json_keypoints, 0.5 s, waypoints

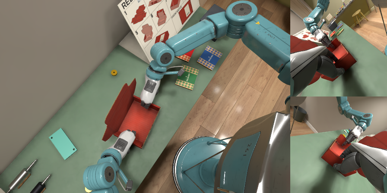R 499 -94 26, 1 14 -99, 3 99 14, 0, tips 15 41 123, 16 56 124, 7 46 63. L 500 74 27, 2 -11 -99, 0 99 -11, 5, tips 15 -37 124, 15 -68 125, 6 -46 60. Base. Camera 417 109 770, 13 -29 -95, -91 -42 0
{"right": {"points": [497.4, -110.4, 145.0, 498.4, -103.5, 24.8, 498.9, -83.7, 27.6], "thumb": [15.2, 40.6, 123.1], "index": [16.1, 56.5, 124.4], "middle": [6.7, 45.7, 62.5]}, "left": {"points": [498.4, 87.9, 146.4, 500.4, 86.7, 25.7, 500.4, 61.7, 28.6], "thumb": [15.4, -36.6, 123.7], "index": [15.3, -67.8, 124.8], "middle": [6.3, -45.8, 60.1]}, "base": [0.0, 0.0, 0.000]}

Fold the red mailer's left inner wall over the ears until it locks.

{"right": {"points": [496.6, -111.2, 131.6, 495.8, -105.2, 11.3, 496.3, -85.2, 14.0], "thumb": [16.4, 53.2, 118.4], "index": [17.8, 44.9, 120.0], "middle": [6.6, 44.7, 63.8]}, "left": {"points": [500.1, 86.1, 146.6, 500.1, 83.3, 26.2, 500.1, 63.4, 28.4], "thumb": [15.4, -46.9, 120.6], "index": [15.4, -67.2, 124.6], "middle": [6.3, -44.7, 64.0]}, "base": [0.0, -0.1, 0.000]}
